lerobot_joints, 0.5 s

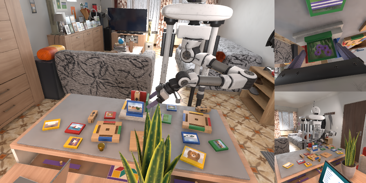R joints -57 80 95 135 90 49 -164, 570 -228 89, 0 -72 -70, 100 -1 0, 103. Torso joints 678. Base. Camera 1383 -184 568, -88 -13 -46, -16 99 3
{"j1.pos": -56.9, "j2.pos": 79.8, "j3.pos": 95.5, "j4.pos": 134.9, "j5.pos": 89.6, "j6.pos": 48.8, "j7.pos": -163.7, "grip.pos": 93, "t1.pos": 677.6, "forward.pos": 0.0, "left.pos": 0.0, "turn_left.pos": 0.0}

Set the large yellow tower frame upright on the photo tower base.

{"j1.pos": -60.0, "j2.pos": 84.7, "j3.pos": 90.6, "j4.pos": 132.8, "j5.pos": 89.4, "j6.pos": 55.4, "j7.pos": -143.2, "grip.pos": 96, "t1.pos": 678.6, "forward.pos": 0.0, "left.pos": -0.2, "turn_left.pos": 0.0}
